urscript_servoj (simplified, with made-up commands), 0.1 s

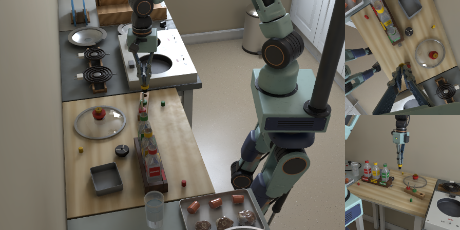R joints 41 28 52 104 -25 60 -69, 494 -2 1090, 0 1 -100, 100 0 0, 7. Torso joints 436. Base. Camera 378 1264 1972, 1 -77 -64, -100 -1 0
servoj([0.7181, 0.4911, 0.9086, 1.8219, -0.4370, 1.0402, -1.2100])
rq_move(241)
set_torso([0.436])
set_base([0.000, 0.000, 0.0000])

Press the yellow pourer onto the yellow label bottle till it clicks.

servoj([0.6178, 0.4690, 0.9212, 1.8168, -0.4120, 1.0588, -1.1130])
rq_move(255)
